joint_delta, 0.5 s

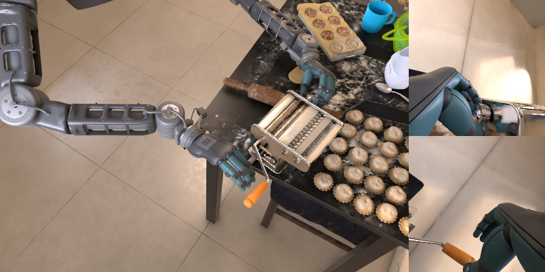R joints 50 34 -68 92 -31 -43 89, 714 -104 135, 77 10 -64, 63 10 77, 47, tips 15 15 124, 21 77 125, 4 77 125, -12 78 122. L joints 14 29 -13 82 136 -29 -64, 649 222 101, 48 -80 -36, -71 -11 -70, 31, tips 15 -22 124, 21 -69 126, 3 -66 126, -12 -60 122. Torso joints 268. Base. Camera 940 -398 886, -42 34 -84, 63 78 0

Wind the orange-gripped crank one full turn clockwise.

R506420499343417566575484t500507500i500490500m500490500r500490500 L487605472543509539563561t500528500i500469499m501465499r500461500 B500500500
